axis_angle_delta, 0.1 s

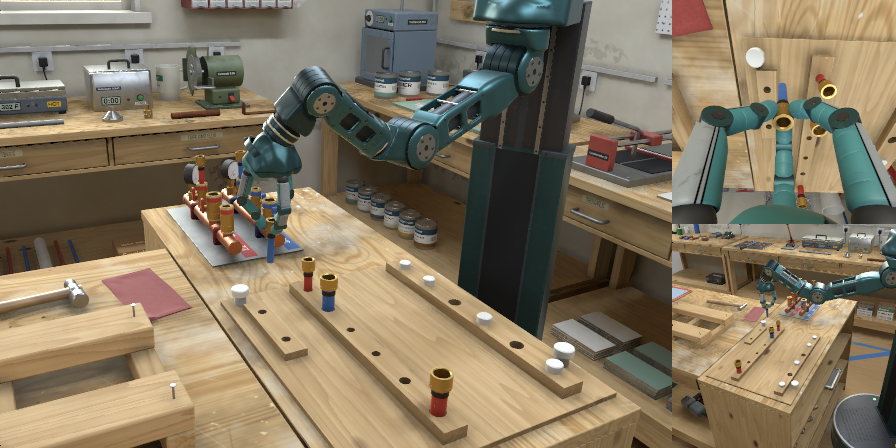R 647 -235 173, 0 -1 -100, -51 86 -1, 13, tips 0 -15 151, 12 7 151, -13 8 152. Base. Camera 1510 380 594, -81 -46 -37, -50 87 3

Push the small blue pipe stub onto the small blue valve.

position: -3.0 -4.7 1.0; rotation: 0.00 0.00 -1.00 5.0; gripper: 3.4; thumb: 0.0 3.0 -2.0; index: -3.9 -2.0 -3.6; middle: 4.1 -2.3 -4.1
base: 0.0 0.0 0.0
